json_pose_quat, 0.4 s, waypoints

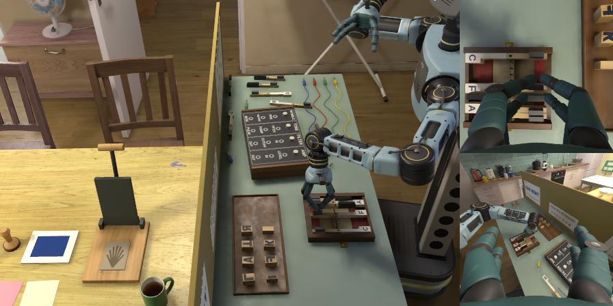R 361 88 483, 30 87 -39, 94 -33 -4, 112, tips 19 -66 131, 19 66 131, -19 66 131, -19 -66 131. L 414 459 87, -10 39 -91, 98 20 -2, 3, tips 19 12 128, 19 -7 127, -19 -21 131, -19 21 131. Base. Camera 417 1523 1264, 19 -72 -67, -97 -22 -4
{"right": {"position": [0.361, 0.088, 0.483], "rotation": [0.332, -0.686, -0.471, -0.443], "gripper": 0.112, "thumb": [0.019, -0.066, 0.131], "index": [0.019, 0.066, 0.131], "middle": [-0.019, 0.066, 0.131], "ring": [-0.019, -0.066, 0.131]}, "left": {"position": [0.414, 0.459, 0.087], "rotation": [0.168, -0.620, -0.757, -0.122], "gripper": 0.003, "thumb": [0.019, 0.012, 0.128], "index": [0.019, -0.007, 0.127], "middle": [-0.019, -0.021, 0.131], "ring": [-0.019, 0.021, 0.131]}, "base": [0.000, 0.000, 0.000]}

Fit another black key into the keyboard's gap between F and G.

{"right": {"rotation": [0.332, -0.686, -0.471, -0.444]}, "left": {"position": [0.415, 0.459, 0.074], "rotation": [0.172, -0.622, -0.756, -0.112], "gripper": 0.002, "index": [0.019, -0.007, 0.126], "middle": [-0.019, -0.008, 0.126], "ring": [-0.019, 0.007, 0.126]}}
